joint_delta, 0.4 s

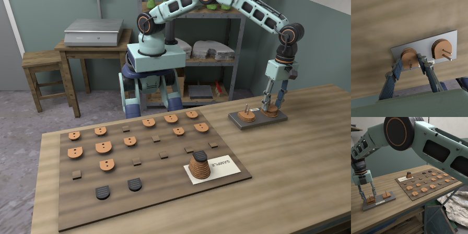R joints -34 57 -6 55 5 69 29, 589 348 883, 0 0 -100, 1 -100 0, 50. Torso joints 314. Base. Camera 1287 -323 1407, -78 29 -56, 33 94 2

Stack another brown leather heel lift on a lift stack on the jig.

R500502500504500493500493
